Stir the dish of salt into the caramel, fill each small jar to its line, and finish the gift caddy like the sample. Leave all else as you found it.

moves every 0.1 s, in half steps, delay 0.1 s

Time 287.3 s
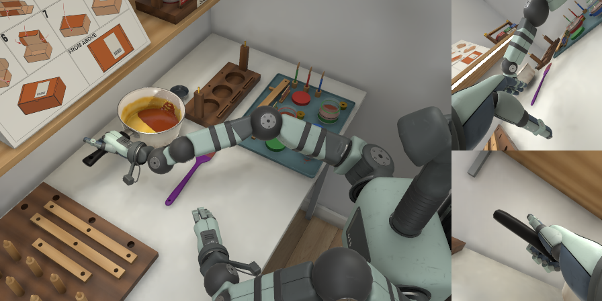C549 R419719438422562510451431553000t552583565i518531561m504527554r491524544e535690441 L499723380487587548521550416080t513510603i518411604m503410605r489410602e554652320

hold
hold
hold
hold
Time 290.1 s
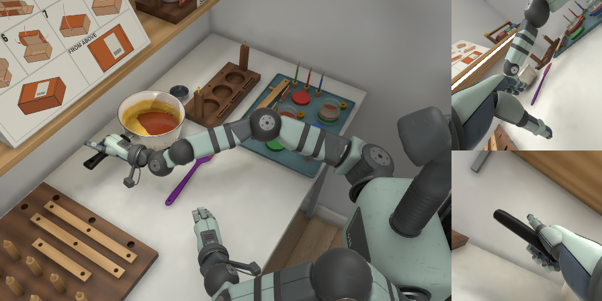C549 R419723438423563510450432553000t552583565i518531561m504527554r491524543e534691441 L499723380487587548521550416080t513510603i518411604m503410605r489410602e554652320

R505506497
R506504499
R506504499
R506504499
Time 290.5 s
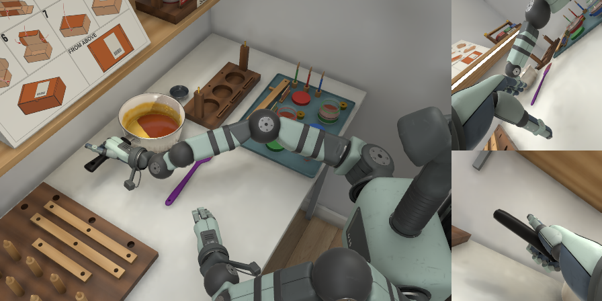C549 R419725438423563510450432553000t552583565i518531561m504527554r491524543e534693441 L499723380487587548521550416080t513510603i518411604m503410605r489410602e554652320

R505504497
R505504497
R506504499
R504506500
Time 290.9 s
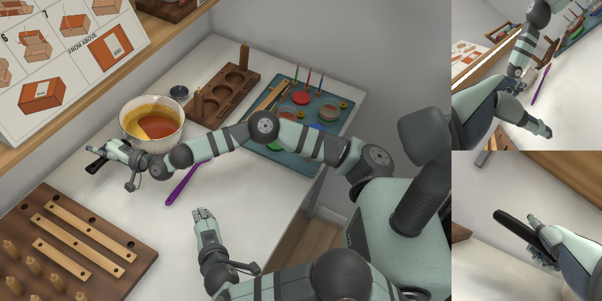C549 R419727438423564510450432553000t552583566i518531561m504527554r490524543e534694441 L499723380487587548521550416080t513510603i518411604m503410605r489410602e554652320

R504506500
R505506497
R505506497
R505504497
